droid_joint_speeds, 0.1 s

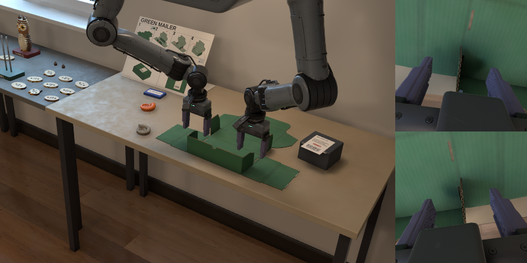R joints -13 24 -48 93 -10 -65 62, 198 -115 78, 4 0 -100, -2 -100 0, 80. L joints -12 25 -47 93 -13 -65 63, 203 120 79, 3 0 -100, -1 -100 0, 80. Torso joints 750. Base. Camera -1133 -727 973, 73 46 -50, 55 -83 5

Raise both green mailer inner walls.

[-0.43, 0.05, 0.96, 0.32, -0.82, 0.04, -0.03, 0.15, -0.40, 0.03, 0.97, 0.29, -0.84, 0.05, -0.01, 0.15, -0.001, 0.000, 0.000, 0.00]
